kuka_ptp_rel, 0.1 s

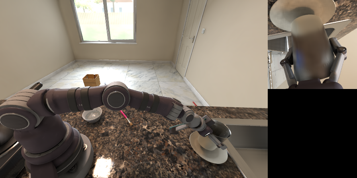R joints 31 79 -18 40 -10 10 16, 415 -300 75, 62 -45 -64, 59 81 0, 69. Camera 60 -274 408, 57 62 -54, 74 -67 0

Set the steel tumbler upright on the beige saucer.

PTP_REL {A1 0.11, A2 0.26, A3 0.00, A4 -0.19, A5 -0.02, A6 -0.09, A7 -0.02}
GRIP(59.3)
